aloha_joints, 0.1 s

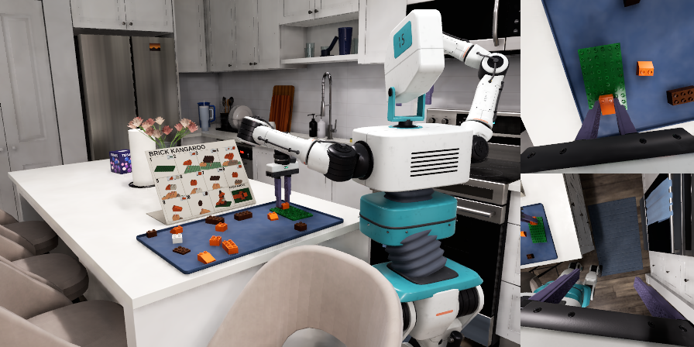R joints -14 147 50 77 144 -115 34, 355 -261 423, 0 0 -100, 0 -100 0, 128. L joints 110 40 -118 91 -74 76 -122, 507 231 34, 0 0 -100, -22 97 0, 30. Torso joints 369. Base. Camera -1009 858 527, 92 -32 -22, -34 -94 -2
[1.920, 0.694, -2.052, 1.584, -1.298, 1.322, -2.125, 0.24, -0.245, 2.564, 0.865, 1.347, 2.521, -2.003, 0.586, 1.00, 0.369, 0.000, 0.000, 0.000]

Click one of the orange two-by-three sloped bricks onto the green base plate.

[1.898, 0.690, -2.057, 1.577, -1.309, 1.305, -2.127, 0.00, -0.250, 2.567, 0.864, 1.343, 2.520, -2.002, 0.584, 1.00, 0.369, 0.000, 0.000, 0.000]
